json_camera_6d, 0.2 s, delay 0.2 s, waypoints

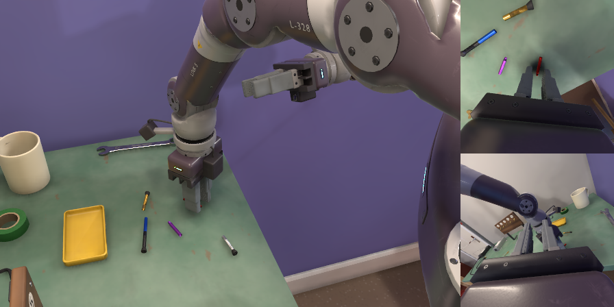R 41 -111 794, -86 30 -40, -46 -16 87, 22. L -59 84 852, -1 79 62, 53 -52 67, 22. Camera 614, 1 -78 -62
{"right": {"position": [0.041, -0.111, 0.794], "rotation": [-0.199, -0.939, -0.282, -0.461, -0.165, 0.872], "gripper": 0.022}, "left": {"position": [-0.059, 0.084, 0.852], "rotation": [-0.846, -0.335, 0.414, 0.533, -0.521, 0.667], "gripper": 0.022}}

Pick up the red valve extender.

{"right": {"position": [0.041, -0.111, 0.794], "rotation": [-0.202, -0.939, -0.278, -0.458, -0.160, 0.874], "gripper": 0.022}, "left": {"position": [-0.060, 0.087, 0.855], "rotation": [-0.848, -0.337, 0.408, 0.529, -0.525, 0.667], "gripper": 0.022}}
